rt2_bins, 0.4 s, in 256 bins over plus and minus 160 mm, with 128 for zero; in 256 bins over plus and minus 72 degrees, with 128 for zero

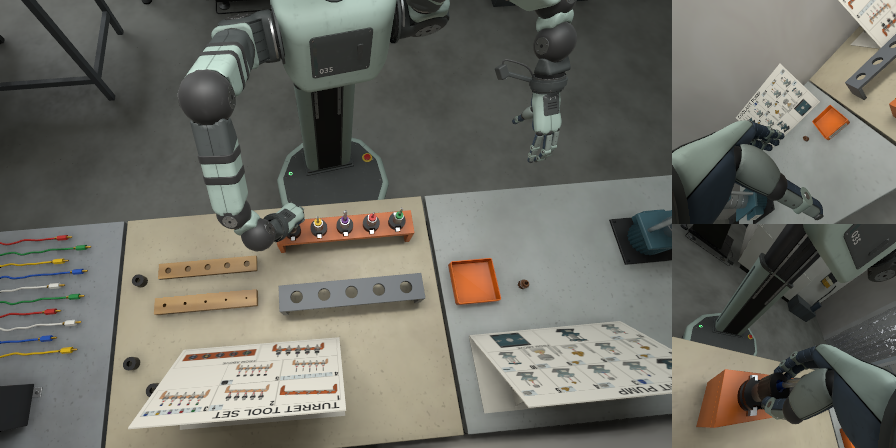R 429 -204 148, 0 0 -100, -68 73 0, 28, tips 12 18 104, 20 59 105, 5 59 105, -8 34 54. L 430 346 354, 0 0 -100, -100 0 0, 81, tips 13 10 103, 18 -89 104, 3 -89 105, -11 -90 102. Base. Camera 785 -162 1087, -33 7 -94, 23 97 0

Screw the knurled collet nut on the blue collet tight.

0 127 128 128 128 128 46 215 129 129 128 128 126 127 128 126 127 128 128 126 128 128 128 128 128 128 0 128 128 128 128 128 128 128 128 128 128 128 128 128 128 128
